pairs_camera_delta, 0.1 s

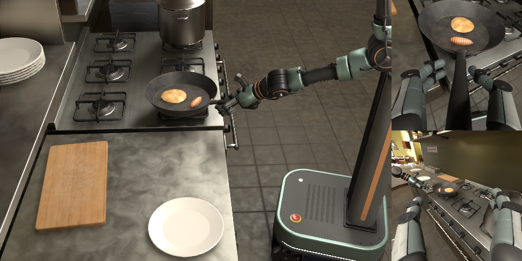R 210 -584 1843, -68 56 -49, -74 -48 47, 126, tips 0 -75 146, 12 74 147, -12 74 147. L 98 -91 1556, -69 24 68, 45 -60 66, 43, tips 0 31 146, 12 -29 147, -12 -29 147. Camera 974, -1 -79 -62

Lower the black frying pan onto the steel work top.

R: position x=+0 y=+0 z=+0 rotation rx=+0.1 ry=+0.0 rz=+0.0 | L: position x=-2 y=-1 z=+8 rotation rx=+2.5 ry=-1.9 rz=+2.7 grip=-7 thumb thumb_x=+0 thumb_y=-5 thumb_z=-1 index index_x=+0 index_y=+3 index_z=+0 middle middle_x=+0 middle_y=+3 middle_z=+0
